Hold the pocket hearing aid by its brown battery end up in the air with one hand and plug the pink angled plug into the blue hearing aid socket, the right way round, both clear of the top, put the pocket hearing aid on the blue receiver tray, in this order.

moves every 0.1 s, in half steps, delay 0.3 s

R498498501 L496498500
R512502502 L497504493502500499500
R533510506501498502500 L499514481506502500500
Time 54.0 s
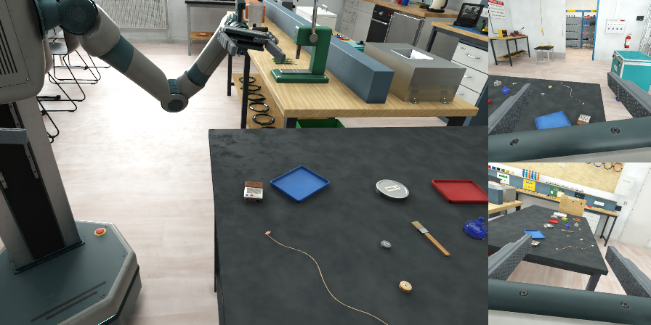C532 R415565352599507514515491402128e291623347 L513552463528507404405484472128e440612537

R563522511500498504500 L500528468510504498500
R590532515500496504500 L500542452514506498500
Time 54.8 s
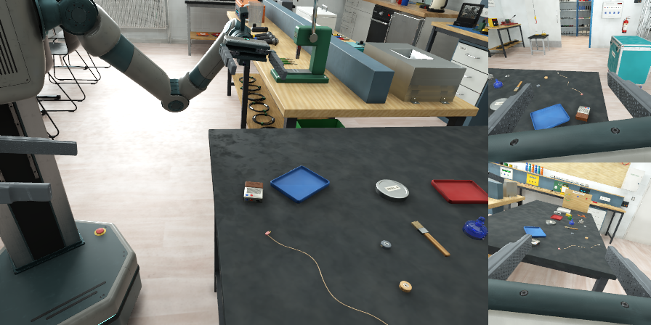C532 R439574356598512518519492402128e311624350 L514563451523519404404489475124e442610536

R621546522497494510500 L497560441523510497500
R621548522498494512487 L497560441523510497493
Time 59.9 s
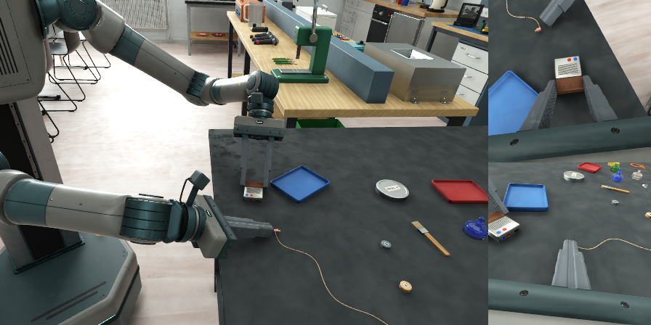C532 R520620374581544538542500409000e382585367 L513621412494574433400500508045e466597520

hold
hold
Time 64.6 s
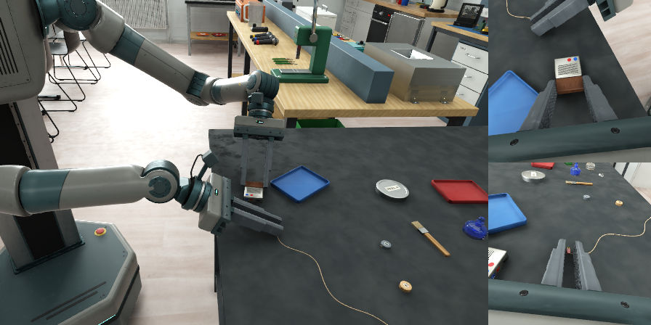C532 R526620376590543502502500400015e380587365 L513621412494574433400500508045e466597520

hold
R498496501500500500490
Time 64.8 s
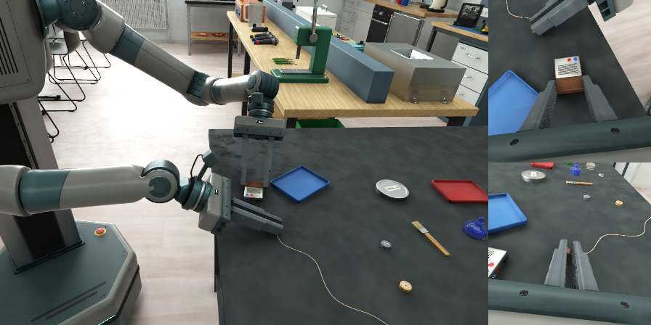C532 R526620377590543502503500400010e380586365 L513621412494574433400500508045e466597520

hold
hold
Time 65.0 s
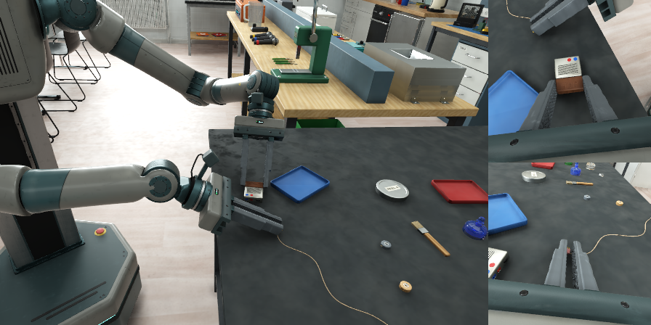C532 R526620377590543502502500400010e380586365 L513621412494574433400500508045e466597520

hold
hold
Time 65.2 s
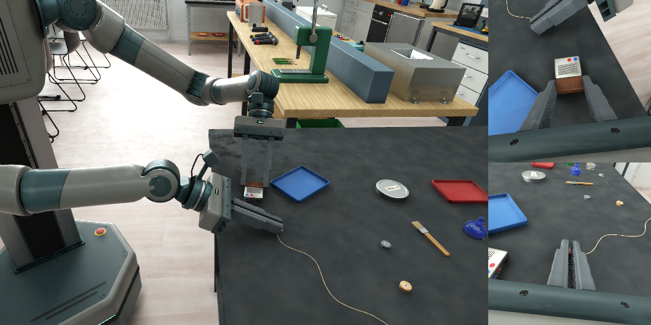C532 R526620377590543502502500400005e380586365 L513621412494574433400500508045e466597520

hold
R493480499498498501500 L498484496
R488462496496494502500 L498468490499502498500
R477444492487482505500 L501452476493512494500e520492470
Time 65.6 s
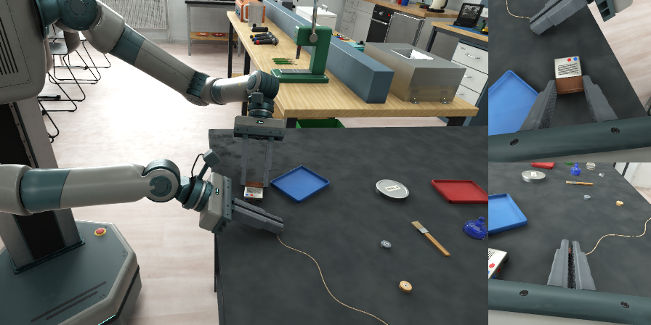C532 R526620377590543502502500400005e380586365 L513621412494574433400500508045e466597520

R467436488480468508500 L502442462488524492500e525492455
R456434481472456511500 L506438446483532490500
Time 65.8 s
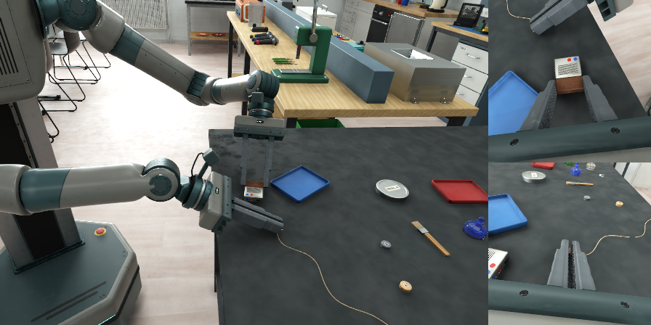C532 R525618377590544503503499400005e380585364 L513619411494574433400500508045e467597520

R450434477470450512500 L507438432480536489500
R442436474470446510500 L508442423479536487500
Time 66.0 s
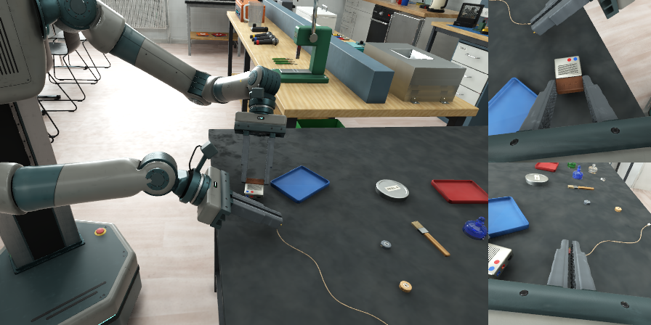C532 R524613376589545506510494401005e379582358 L513615409492572432401502513045e469596517

R439436471471446508500 L511446420479534485500
R437438474472444505500 L509452416478534483500
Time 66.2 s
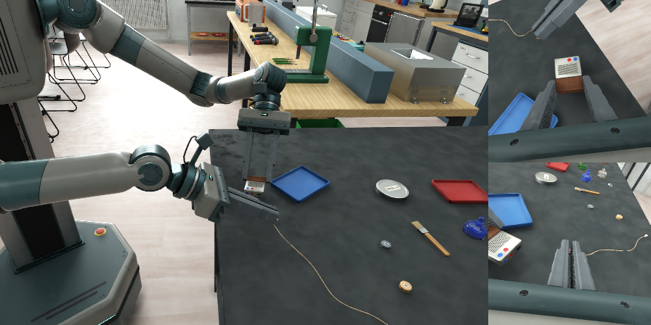C532 R520608374586549514523486404005e378574350 L514610404487569429403506523045e471595512

R438442475474444504500 L509454416476532484500
R444448480475442502500 L507460417474532485500
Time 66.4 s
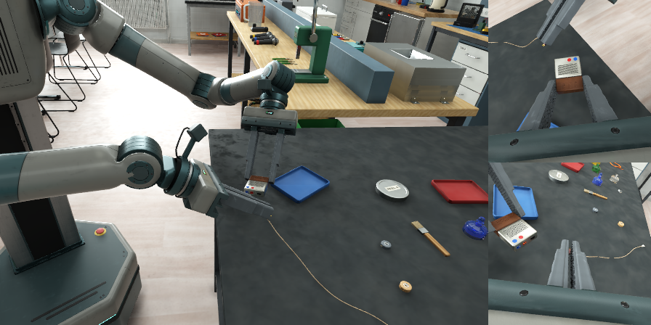C532 R516603371582553522537479410005e376567343 L515606397482566427406511533045e474594505

R450454484476442499500 L506464424474532485500
R460464492481448497500 L503472438477528486500
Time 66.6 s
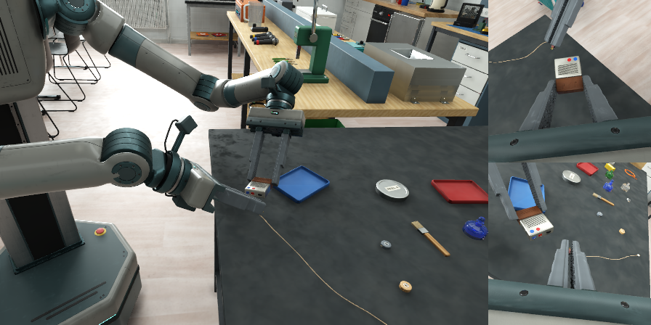C532 R511599369577556529551473418005e374562338 L516602390478562424410518541045e476593498

R471474497486456497500 L499478455479522487500
R482482503490468497500 L496484469485514491500
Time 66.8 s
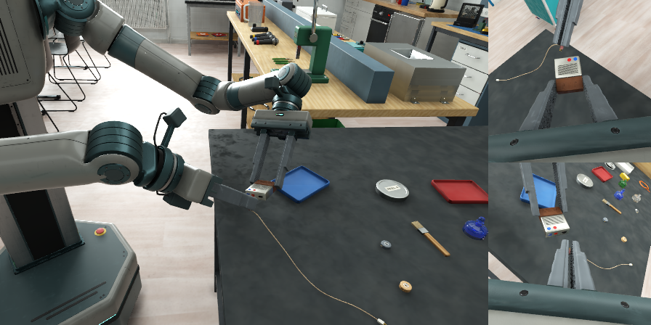C532 R507595367572559537563468430005e373560337 L517599384473557422415524547045e478592491

R490490506493480499500 L495486478491510495500
R494494507495490498500
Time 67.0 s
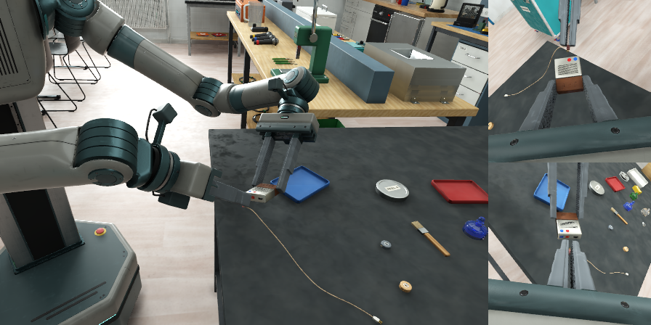C532 R504593367567560544572464440005e374558337 L517598379470554421420530552045e478591486

R494496502497496499500
L497496497499500498500
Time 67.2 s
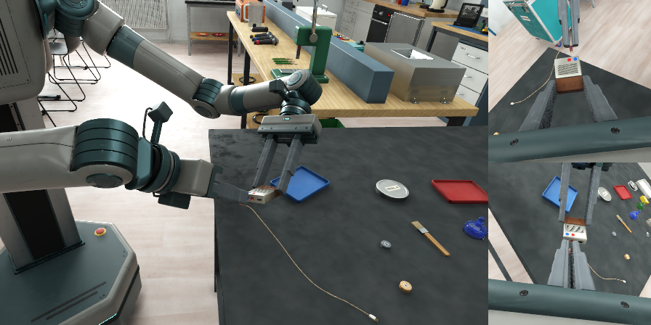C532 R504592367564561548576462446005e375557338 L517597377468552421422534553045e478591484

hold
R496498502
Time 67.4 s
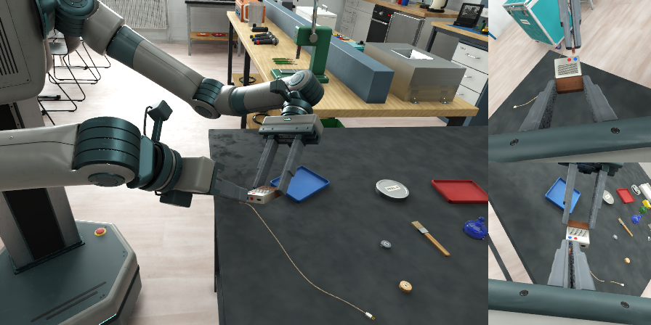C532 R504592367563561548576462448005e375557338 L517596376467551421423534554045e479591483

hold
hold
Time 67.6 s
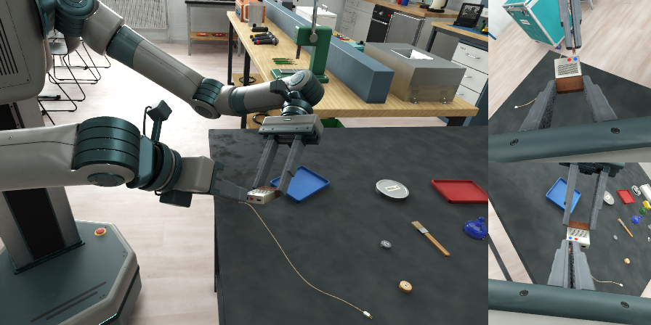C532 R504592367563561548576462448005e375557338 L517596376468551421423535554045e479591483

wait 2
R496498502
hold
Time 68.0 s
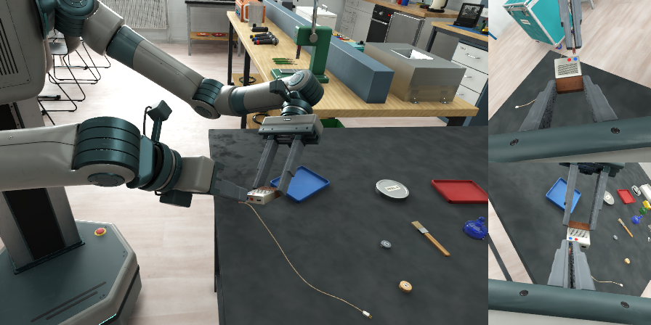C532 R504592367563561548576462448005e375557338 L517596376468551421423535554045e479591483

hold
R498498501
R499498503
R500496504
hold
R500496504
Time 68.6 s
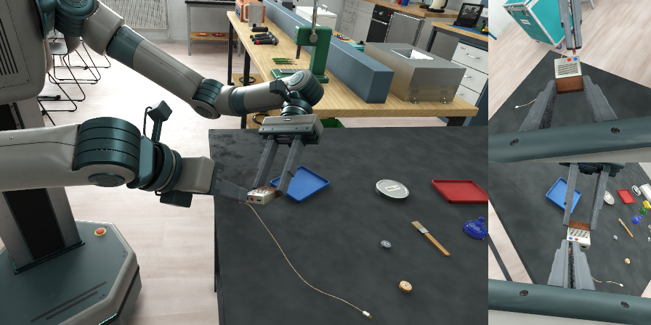C532 R504592367563561548576462448005e376557339 L517596376468551421423535554045e479591483

hold
hold
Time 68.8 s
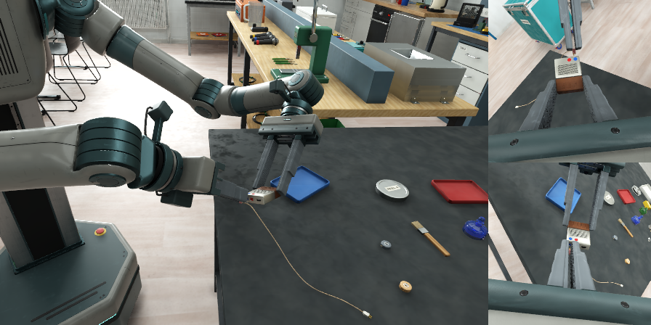C532 R504592368563561548576462448005e376557339 L517596376468551421423535554045e479591483

R497498503
R496498502
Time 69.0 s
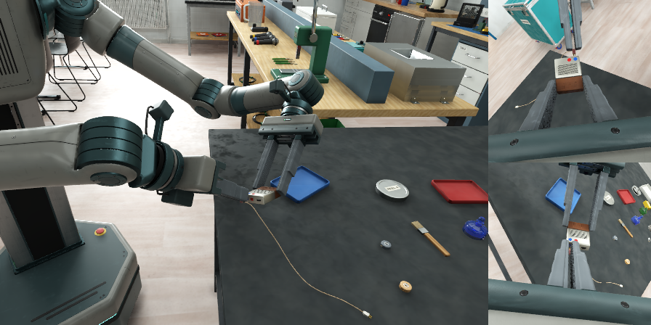C532 R504592368563561548576462448005e376557339 L517596376468551421423535554045e479591483

hold
hold
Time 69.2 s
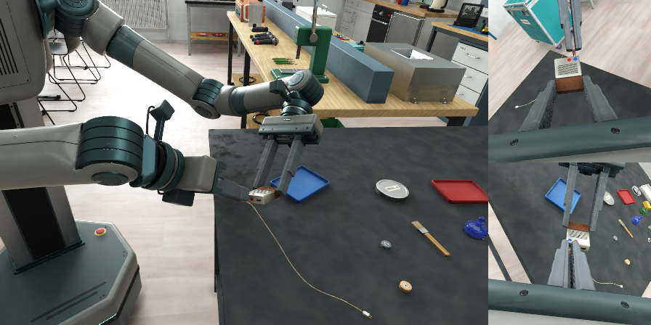C532 R504592368563561548576462448005e376557339 L517596376468551421423535554045e479591483

R497498503
R498498505
R500498506
R501498508
R504500509
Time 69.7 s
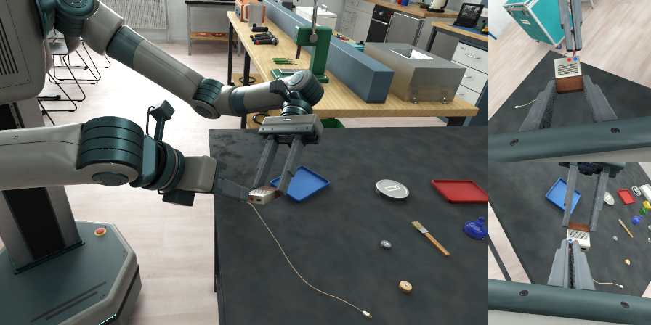C532 R504592368563561548576462448005e376557339 L517596376468551421423535554045e479591483

R505500511
R505500513
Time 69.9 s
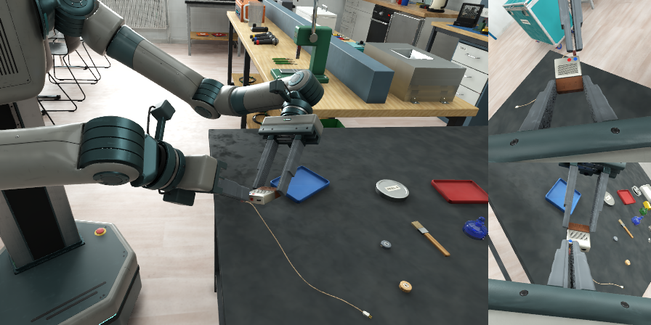C532 R505593369563561548576462448005e377557340 L517596376468552421423535554045e479591483

R505500513
R506500515
